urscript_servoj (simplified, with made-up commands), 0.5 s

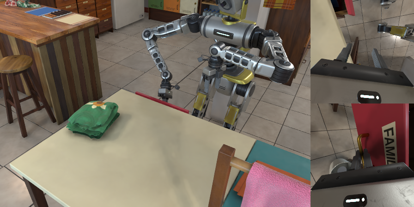R joints 55 59 -111 113 -5 -30 -172, 376 -178 724, 53 38 -76, 79 10 60, 10. L joints 84 36 -81 121 -91 97 -21, 346 97 970, 0 0 -100, -96 27 0, 62. Torso joints 411. Base. Camera 1413 631 1659, -63 -54 -56, -65 76 1
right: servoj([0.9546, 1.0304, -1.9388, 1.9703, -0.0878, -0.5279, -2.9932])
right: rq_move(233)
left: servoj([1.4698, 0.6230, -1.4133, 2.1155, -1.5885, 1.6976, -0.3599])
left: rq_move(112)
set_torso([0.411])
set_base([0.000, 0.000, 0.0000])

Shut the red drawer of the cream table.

right: servoj([0.9834, 0.9933, -1.9386, 1.9196, -0.0479, -0.5095, -2.9963])
right: rq_move(255)
left: servoj([1.4697, 0.6230, -1.4132, 2.1136, -1.5880, 1.6976, -0.3618])
set_base([0.000, 0.000, 0.0001])
